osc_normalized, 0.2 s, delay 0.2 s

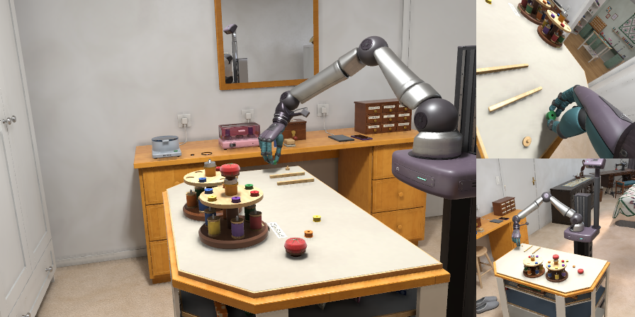R 423 -422 60, 0 0 -100, 87 49 0, 14, tips 15 33 125, 24 63 126, 6 59 126, -10 41 62, -21 40 56. Base. Camera 852 1077 432, -19 -96 -23, -98 20 -5

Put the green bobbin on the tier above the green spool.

[0.187, 0.177, 0.087, 0.000, 0.000, 0.000, 1.00, 0.000, 0.000, 0.000, 0.000, 0.000, 0.000, 0.000, 0.000, 0.000, 0.000, 0.000, 0.000, 0.000, 0.000, 0.000, 0.000, 0.000, 0.000]
